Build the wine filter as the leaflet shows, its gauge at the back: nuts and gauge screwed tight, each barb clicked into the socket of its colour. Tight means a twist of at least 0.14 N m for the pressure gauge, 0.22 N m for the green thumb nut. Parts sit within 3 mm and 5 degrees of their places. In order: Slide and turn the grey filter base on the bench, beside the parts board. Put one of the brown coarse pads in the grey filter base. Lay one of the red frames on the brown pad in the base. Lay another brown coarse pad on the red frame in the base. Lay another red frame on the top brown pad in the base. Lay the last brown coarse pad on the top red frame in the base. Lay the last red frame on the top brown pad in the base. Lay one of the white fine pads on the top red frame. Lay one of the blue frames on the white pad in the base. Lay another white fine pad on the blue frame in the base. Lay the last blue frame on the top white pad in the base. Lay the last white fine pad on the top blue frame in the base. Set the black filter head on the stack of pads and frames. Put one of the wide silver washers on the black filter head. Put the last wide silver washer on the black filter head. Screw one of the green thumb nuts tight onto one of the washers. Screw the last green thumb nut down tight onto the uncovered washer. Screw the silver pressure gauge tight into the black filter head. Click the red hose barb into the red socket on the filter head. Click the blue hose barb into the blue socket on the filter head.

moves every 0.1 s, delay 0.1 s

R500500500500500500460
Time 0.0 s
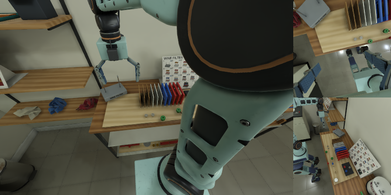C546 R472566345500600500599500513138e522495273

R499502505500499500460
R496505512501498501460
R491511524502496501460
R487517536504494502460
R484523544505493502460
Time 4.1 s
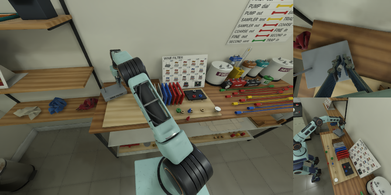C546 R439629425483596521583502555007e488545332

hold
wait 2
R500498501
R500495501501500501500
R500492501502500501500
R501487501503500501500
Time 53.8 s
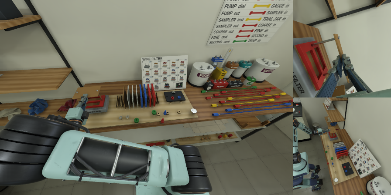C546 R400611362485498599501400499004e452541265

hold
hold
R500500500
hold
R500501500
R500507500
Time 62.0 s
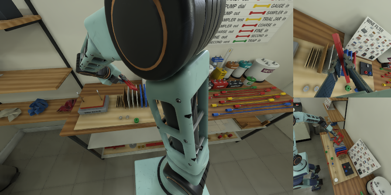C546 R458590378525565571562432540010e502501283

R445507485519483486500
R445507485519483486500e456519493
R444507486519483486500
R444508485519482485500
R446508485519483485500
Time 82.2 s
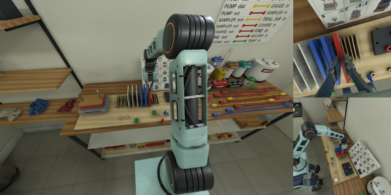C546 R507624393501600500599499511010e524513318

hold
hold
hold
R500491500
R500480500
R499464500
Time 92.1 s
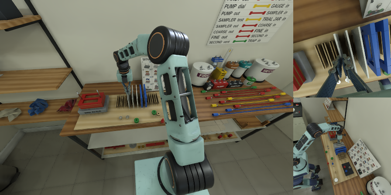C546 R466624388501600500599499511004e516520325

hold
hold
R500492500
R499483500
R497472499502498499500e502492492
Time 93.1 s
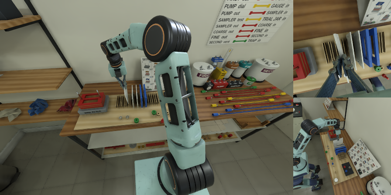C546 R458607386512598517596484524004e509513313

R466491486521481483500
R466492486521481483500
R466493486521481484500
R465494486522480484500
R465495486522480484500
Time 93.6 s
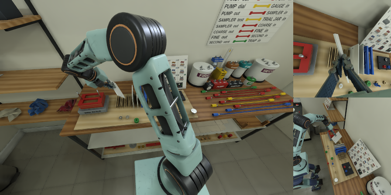C546 R440601378526576560572444540004e492512301

R464496486521481483500e470511487
R465497486521482484500e470514489
R465498487521481484500
R464498486521480484500
R464499486521480484500
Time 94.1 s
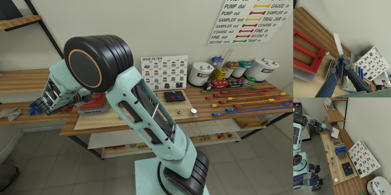C546 R420599370515538591536412531004e476519293

R465501486521481484500
R466503486520482485500
R472508488517485487500
R479512492513489490500
R488512496508493494500
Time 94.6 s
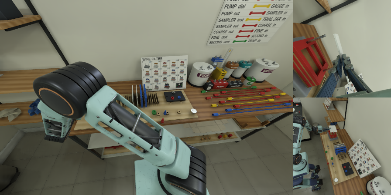C546 R402601363490503599504400503004e462531288

R495509498
hold
hold
hold
R501500500500502500500
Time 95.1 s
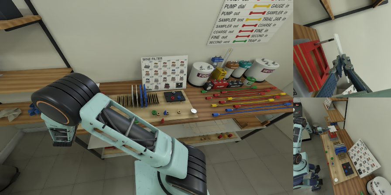C546 R400604362486498599501400498004e460534288

R501500500500503500500
R500500499500503500500
R500501499500503500500
hold
hold
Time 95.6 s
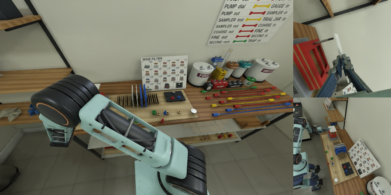C546 R400605362491498600501400499004e459535287

hold
R500499501500502500500
R500499501500504500500
R500500500500504500500
R499500499500502501500
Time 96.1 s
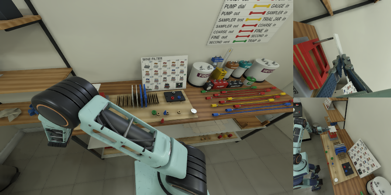C546 R400604362494498600501400498004e458537287

R500501500500501501500
R500500500
hold
hold
R500502500
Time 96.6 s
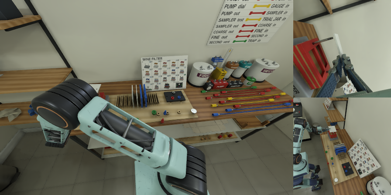C546 R400604362496498600501400498004e458537287

R500504500
R500507500
R500507500
R500506500
R500505500
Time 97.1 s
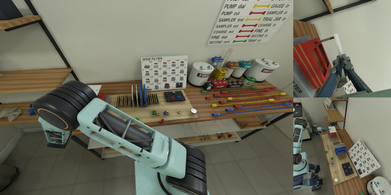C546 R400607362496497600501400498004e457539287

hold
R500504500498500500500
hold
hold
R501502501
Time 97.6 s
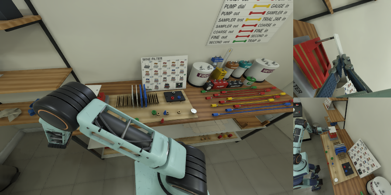C546 R400607362496497600501400497004e456540287

R502500501
R501500502
R500501502
R497501501
R496501500
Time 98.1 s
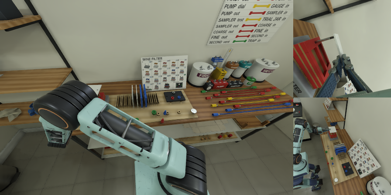C546 R400607363496498600501400498004e457539288

R497501498
R499502497
R501502497
R502502497
R503502499
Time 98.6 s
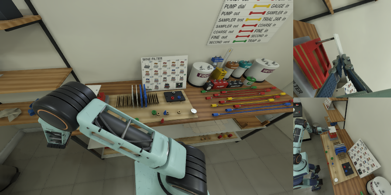C546 R400607362496498600501400498004e457539287

R504502501
R503502503
R502502505
R499502505
R497502503
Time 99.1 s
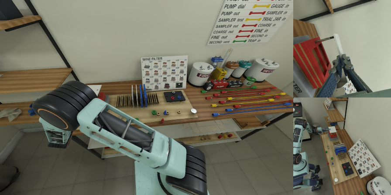C546 R400607363496498600501400498004e457539288

R496502500
R496503497
R498503495
R500503495
R503503497
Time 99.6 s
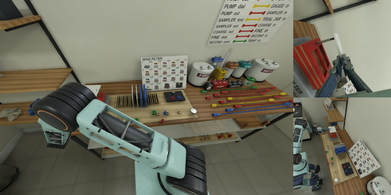C546 R399607362496497600501400497004e456540287

R505503499
R505503502
R504503505
R501503506
R498503505
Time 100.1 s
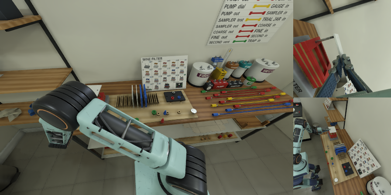C546 R401607363496497600501400497004e456539288

R495504503
R495504500
R498504498
R501504497
hold
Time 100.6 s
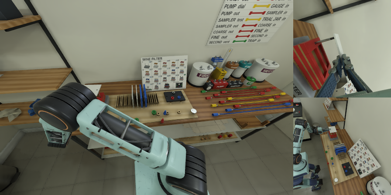C546 R400607363496497600501400497004e456540287

hold
hold
R500502498
R500499498
R500495499
R501491500
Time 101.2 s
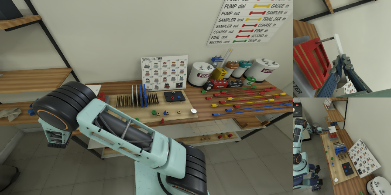C546 R400607362496499600501400499004e457538287

R501491500
R500494500
R499497500
hold
hold
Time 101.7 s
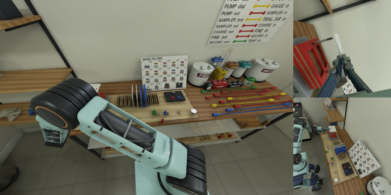C546 R400604362496499600501400499004e458536287

hold
R500502500
R500505500
R500508500e499505505
R500509500499500500500
R501508501
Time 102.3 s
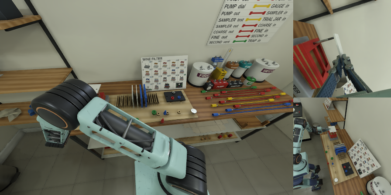C546 R400606362496499600501400499004e458538288

R500505500
R500505500
hold
hold
R502502500
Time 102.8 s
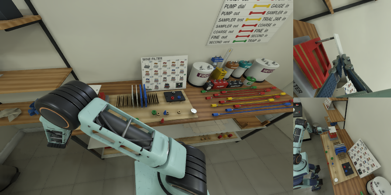C546 R400607362496498600501400498004e457539288

R503500501
R502500502
R499501502
R497501501
R497501500
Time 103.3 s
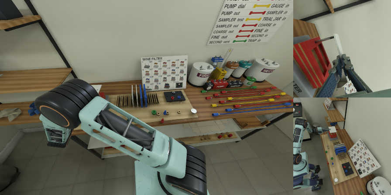C546 R400607363496499600501400499004e457539288

R497501498
R498501496
R500501496
R503501498
R504502499
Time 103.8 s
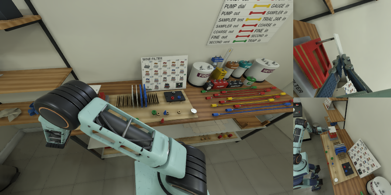C546 R399607362496499600501400499004e457538288

R504502501
R502502503
R501502505
R499502505
R497502503
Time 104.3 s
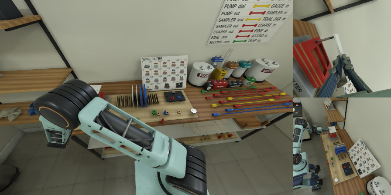C546 R400607363496499600501400499004e457539288

R496502500
R496503498
R498503496
R500503495
R503503496
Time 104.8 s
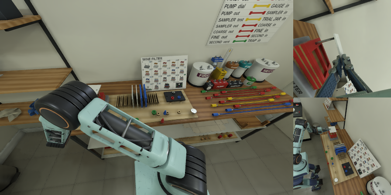C546 R399607362496498600501400498004e457539288

R505503498
R505503502
R503503504
R500503506
R498503506
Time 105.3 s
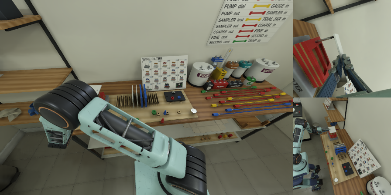C546 R401607362496498600501400498004e457539288

R496504503
R495504500
R498504498
R501504497
R502504497
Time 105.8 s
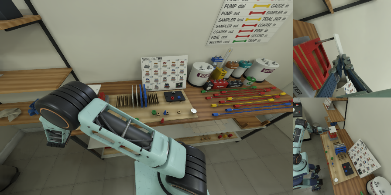C546 R399607363496498600501400498004e457539288

hold
hold
R501502499
R501499499
R501495499
R500491500
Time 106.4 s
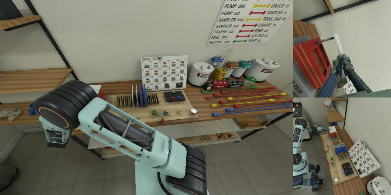C546 R400607362496500600501400500004e458538288

R500491500
R500494500
hold
hold
hold
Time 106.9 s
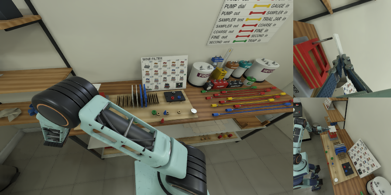C546 R400603362496500600501400500004e459536288

R500502500
R500505500
R499508500
R499509500
R500508500
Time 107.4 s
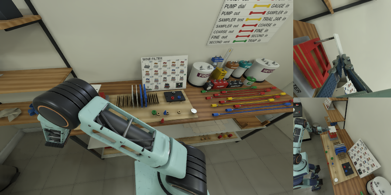C546 R400606362496500600501400500004e458538288

R500505500
R500505500
hold
hold
R502502500
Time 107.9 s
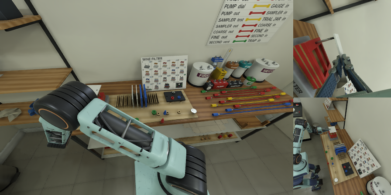C546 R400607362496498600501400498004e456539288

R502500501
R502500502
R500500502
R498501501
R497501500
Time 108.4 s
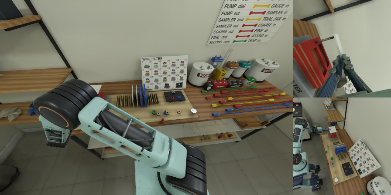C546 R400607363496499600501400499004e457538288

R497501498
R498501497
R500501497
R502501497
R504502499
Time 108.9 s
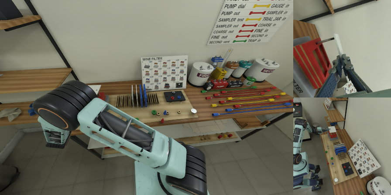C546 R400607361496499600501400499004e457539287

R504502501
R503502504
R501502505
R499502505
R497502503
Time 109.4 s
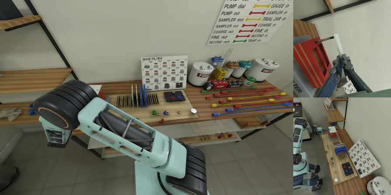C546 R400607363496499600501400499004e457539288

R496502500
R496503498
R498503496
R501503495
R503503496
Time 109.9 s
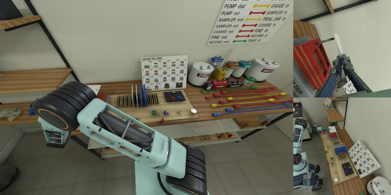C546 R399607362496498600501400498004e457539287

R505503499
R505503502
R504503505
R501503506
R498503506
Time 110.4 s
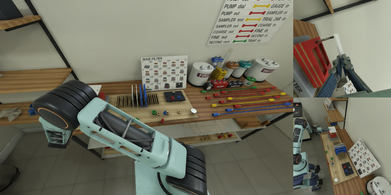C546 R400607362496498600501400498004e457539288

R495504503
R495504500
R498504498
R501504497
hold
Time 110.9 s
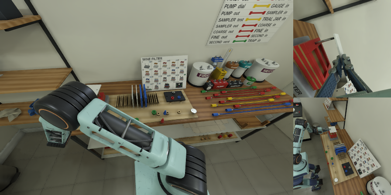C546 R399607363496498600501400498004e457539288

R501504498
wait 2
R501502499
R501499499
R500495499
R500491499
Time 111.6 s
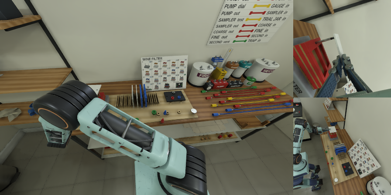C546 R400607362496500600501400500004e458538287

R500491500
R500494500
hold
R500499500
hold
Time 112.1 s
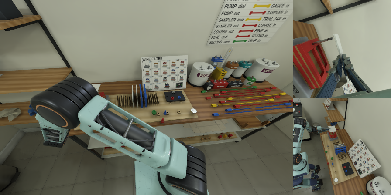C546 R400603362496500600501400500004e459536287

hold
R500501500500497500500
R500501500500495500500
R501501500501494500500
R501502500500494499500
R500504500500496499500
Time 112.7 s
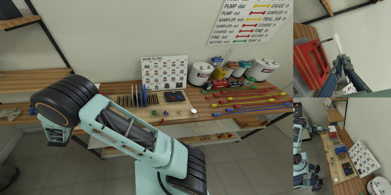C546 R400604362489499599501400499004e460533287

R500504500
R500506500
R500507500
R500511500
R500515500
